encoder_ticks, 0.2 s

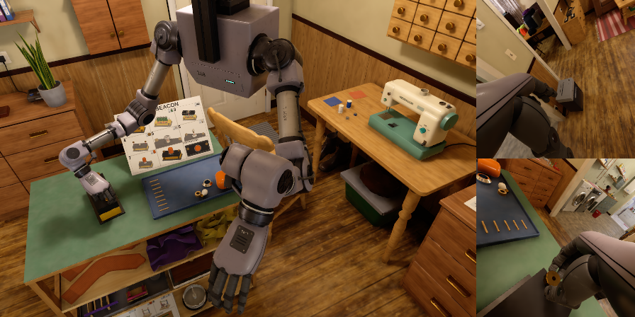R joints 17 23 71 60 -96 -96, 439 -346 100, -2 3 -100, -1 100 3, 19, tips 14 30 124, 22 65 125, 5 63 125, -12 43 56, -28 40 50. L joints 41 28 99 29 -102 4, 592 424 470, 0 0 -100, -100 0 0, 96, tips 15 12 123, 26 -105 124, 5 -106 125, -16 -106 122, -40 -102 103. Torso joints 735. Base. Camera 840 642 1050, -61 -46 -65, -57 82 -5
2242,2307,2853,2728,961,956,19,14,30,124,22,65,125,5,63,125,-12,43,56,-28,40,50,2510,2371,3177,2378,890,2099,96,15,12,123,26,-105,124,5,-106,125,-16,-106,122,-40,-102,103,735,0,0,2048

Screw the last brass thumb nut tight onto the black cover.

2207,2315,2903,2730,1010,1022,4,17,48,119,21,54,122,5,56,123,-12,42,56,-28,40,50,2510,2371,3178,2378,890,2099,96,15,12,123,26,-105,124,5,-106,125,-16,-106,122,-40,-102,103,735,0,0,2048
